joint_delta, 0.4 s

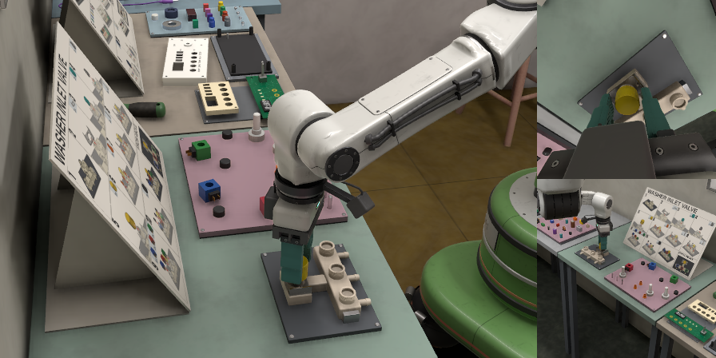R joints -42 69 100 49 -80 -68 42, 903 114 48, 0 0 -100, -81 -59 0, 41. Torso joints 553. Base. Camera 1449 757 744, -51 -66 -55, -80 60 2

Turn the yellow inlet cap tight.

R500498500501501501500460 B500500500
